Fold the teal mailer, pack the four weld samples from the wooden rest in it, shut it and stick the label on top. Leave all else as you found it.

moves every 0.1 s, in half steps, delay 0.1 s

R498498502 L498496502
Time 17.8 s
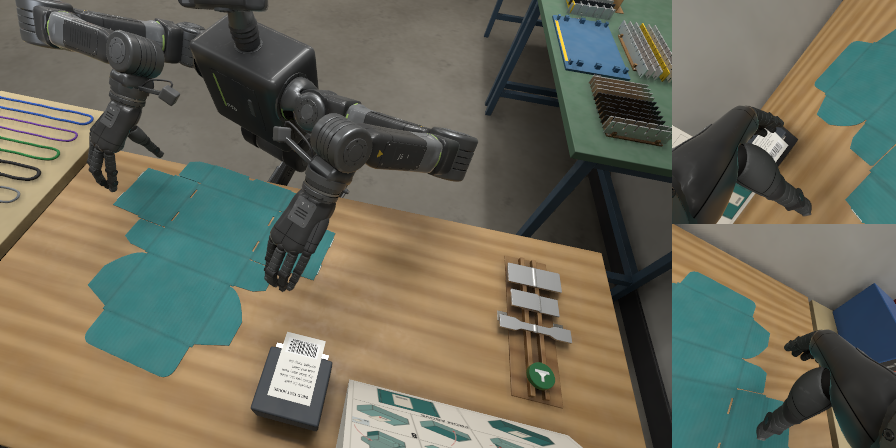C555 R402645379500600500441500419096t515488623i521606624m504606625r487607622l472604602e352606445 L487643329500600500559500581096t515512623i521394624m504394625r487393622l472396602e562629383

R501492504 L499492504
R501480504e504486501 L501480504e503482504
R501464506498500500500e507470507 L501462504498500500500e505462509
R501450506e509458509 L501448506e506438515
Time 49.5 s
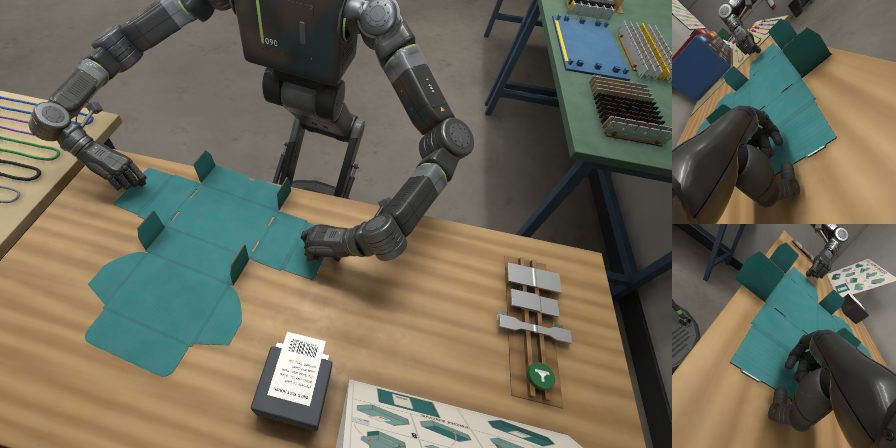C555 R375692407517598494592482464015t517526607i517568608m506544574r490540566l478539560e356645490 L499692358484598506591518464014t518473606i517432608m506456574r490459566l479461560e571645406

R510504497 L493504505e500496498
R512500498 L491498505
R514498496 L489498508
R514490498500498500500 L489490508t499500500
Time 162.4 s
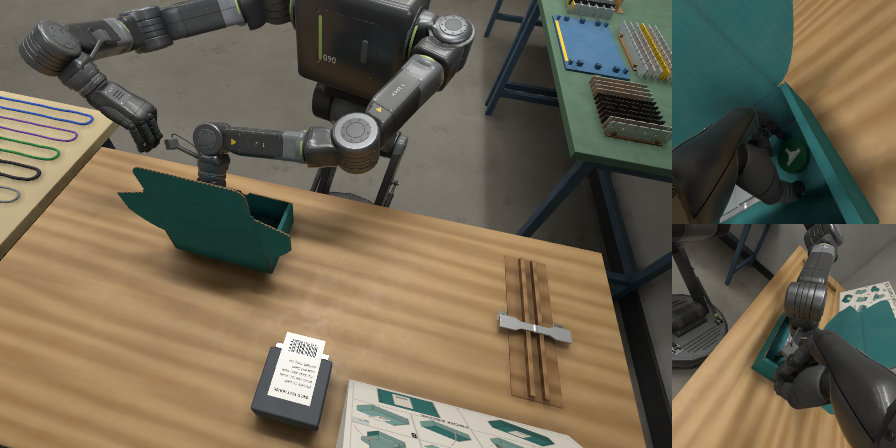C555 R404644400500600501597500476000t513541624i522549625m504550625r488551622l472553609e390621473 L431684371500600500526500597043t515493624i515413625m506456573r490459563l478460557e517629386

L508394501r500500502e498444486
L530404496r500500502l501500501e521448473
L559422490e545460460
L591452484e574462446
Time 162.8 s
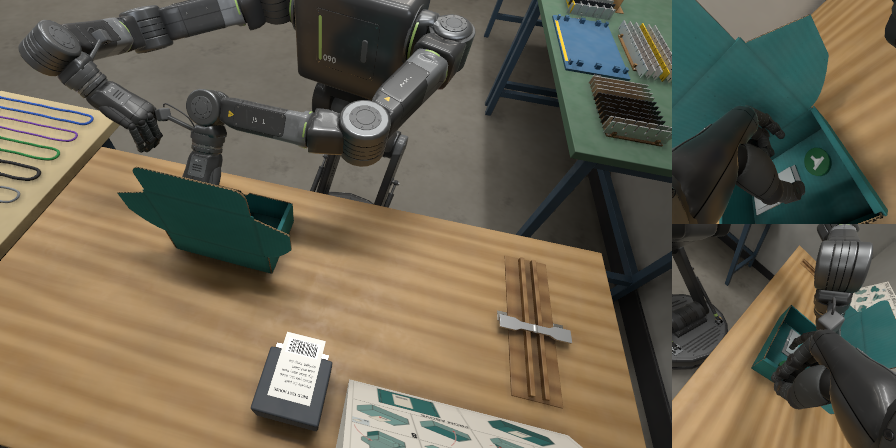C555 R404644401500600500597500476000t513541624i522549625m504550625r488551622l472553609e390621473 L434665371500600499526501597043t515493624i515414625m506456574r490459566l479460558e519619382

L610476479l500501501e591468444
L622492478e602486448
L622494480e605498458
L620496480e608500465
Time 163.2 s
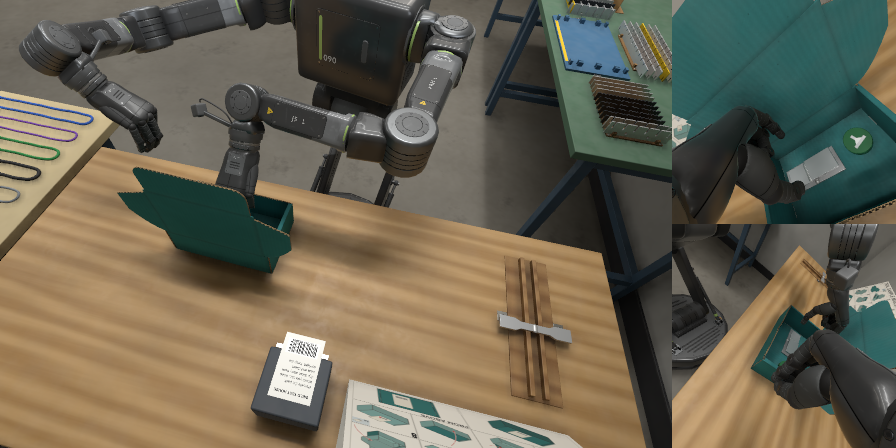C555 R404644400500600501597500476000t513541624i522549625m504550625r488551622l472553609e390621473 L456660367499600499526501597043t515493624i515414625m506456574r490459566l479461560e537613371

L620496480t500498500i500502500e611496473
L618496476t500492500i500508500e614496481
L619496472t500488500i500512500e618500490
L617498468t500488500i500512500e619502500
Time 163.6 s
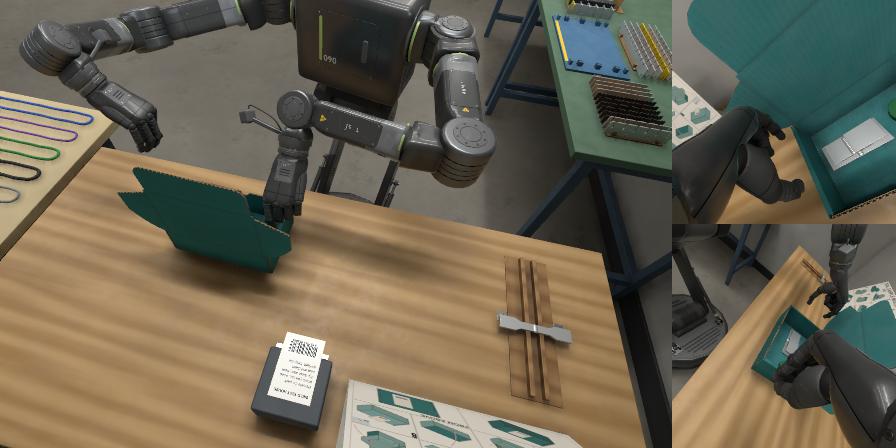C555 R404644401500600501597500476000t513541624i522549625m504550625r488551622l472553609e390622473 L480659362499600499526501597036t515489624i515418625m506456574r490459566l479461560e561612365

L618500464t500491500i500505500e624500510
L616502460t500499500i500504500e623496518
L616502458t500499500e625496528
L614502459i500504500e616494537
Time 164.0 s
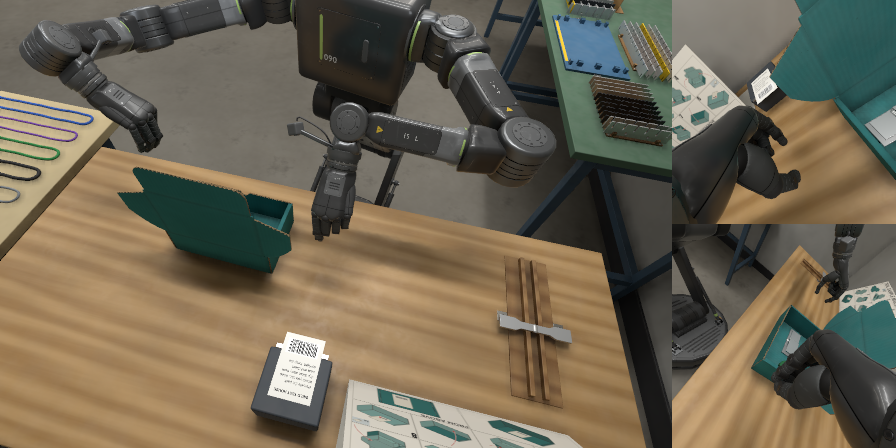C555 R404644400500600501597500476000t513541624i522549625m504550625r488551622l472553609e390621473 L504660355500600500526500597023t515480624i515427626m506456574r490459566l479461560e586612366

L612500459t501493499i501508499m500500498r500500498l500499498
L612502461t500499500i500501500m500500501r500501500l501500500
L614500459500498500500i499498500m500500501
L612500459r500500501l500500501
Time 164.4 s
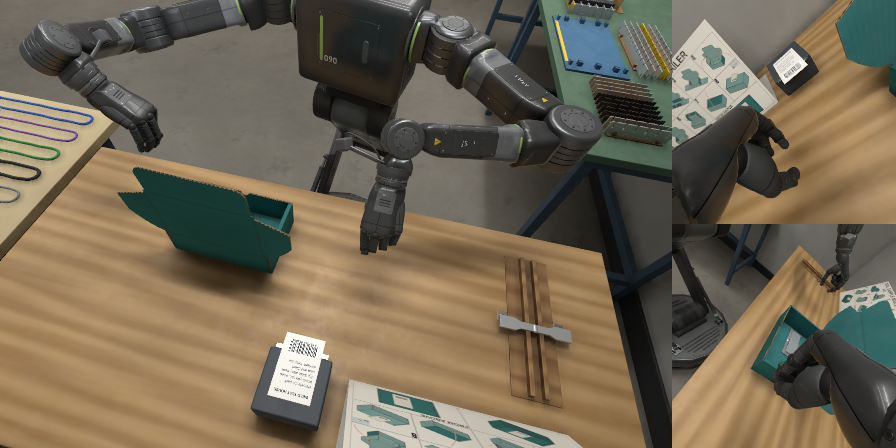C555 R404644400500600501597500476000t513541624i522549625m504550625r488551622l472553609e390622473 L526660346500600500526500597017t515476624i516432625m506456574r490460566l479461559e610612376

L612502459t500501500
L612502459
L614500459
L612500459500498500500
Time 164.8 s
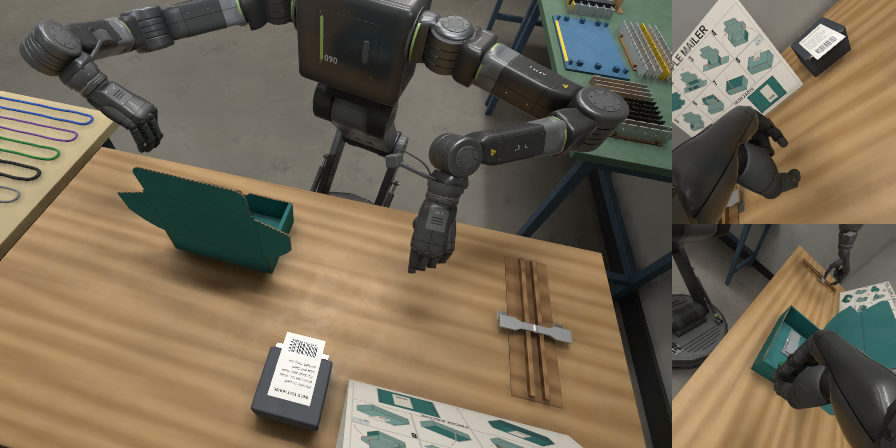C555 R404644400500600501597500476000t513541624i522549625m504550625r488551622l472553609e390622473 L549661337500600500525500597021t515478624i515429625m506456575r490460566l479461560e628611389

L610500459
L610502459
L610500459
L612500459
